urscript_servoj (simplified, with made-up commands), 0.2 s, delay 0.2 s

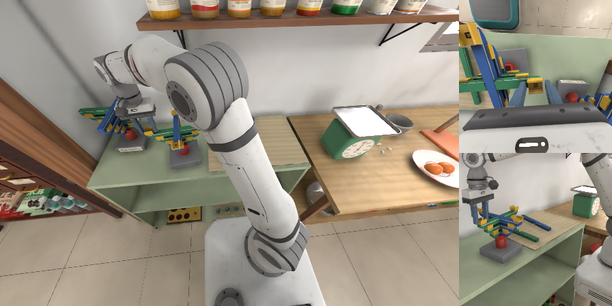R joints -45 27 80 0 73 37, 474 409 200, 1 0 -100, -13 99 0, 39. Torso joints 385. Base. Camera -1 142 610, 62 -7 -78, -11 -99 0
servoj([-0.7802, 0.4708, 1.3930, -0.0021, 1.2705, 0.6491])
rq_move(165)
set_torso([0.385])
set_base([0.000, 0.000, 0.0000])

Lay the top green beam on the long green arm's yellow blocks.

servoj([-0.7583, 0.3683, 1.3813, -0.0020, 1.3826, 0.6354])
rq_move(181)
set_base([0.000, 0.000, 0.0001])
